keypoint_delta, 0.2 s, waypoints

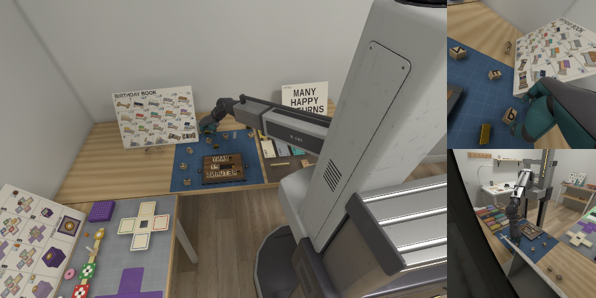R -149 794 869, 0 100 0, -93 0 35, 21, tips 15 20 122, 15 75 123, 6 36 87, -9 32 79, -18 32 70. Base. Camera 848, -6 72 69, 100 8 0

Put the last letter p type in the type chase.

R499509500496501502504501499t500499500i501499500m500500500r500499499l500500501 B500500500
